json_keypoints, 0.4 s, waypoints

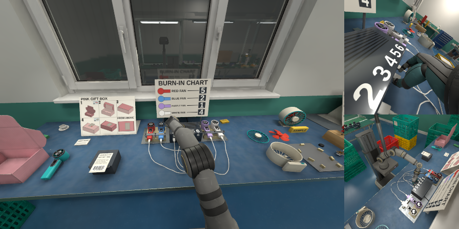R 609 14 64, 27 -6 -96, -7 -100 4, 12, tips 13 22 104, 13 57 105, 5 36 60. Base. Camera 30 155 617, 85 -4 -53, -4 -100 0
{"arm": {"points": [576.6, 20.4, 179.2, 609.6, 29.8, 63.1, 607.4, -2.3, 64.3], "thumb": [12.7, 21.7, 104.1], "index": [12.9, 57.1, 105.2], "middle": [5.4, 36.0, 59.6]}, "base": [0.0, 0.0, 0.000]}

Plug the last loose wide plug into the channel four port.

{"arm": {"points": [542.1, 19.7, 221.1, 575.5, 29.7, 105.1, 573.4, -3.1, 106.3], "thumb": [12.9, 21.8, 104.1], "index": [12.8, 56.8, 104.7], "middle": [5.4, 36.9, 62.0]}, "base": [0.0, -0.3, 0.000]}
